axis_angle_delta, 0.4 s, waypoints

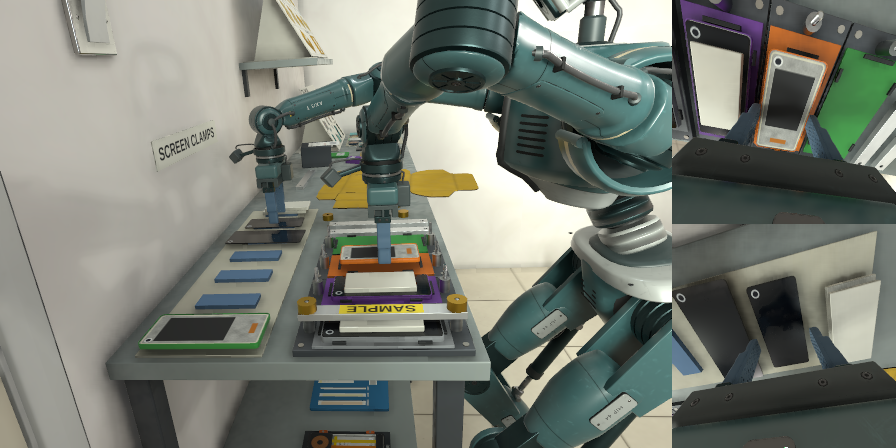R 614 -148 33, -1 0 -100, 0 -100 0, 69. L 375 101 43, 0 0 -100, 0 -100 0, 64. Base. Camera 382 808 343, 10 -94 -34, -99 -8 -7

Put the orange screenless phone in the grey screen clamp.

right position: 0.0 0.0 -1.6
left position: 0.0 -0.5 -1.5; rotation: -0.95 -0.30 0.10 0.1; gripper: 5.6
base: 0.0 0.0 0.0
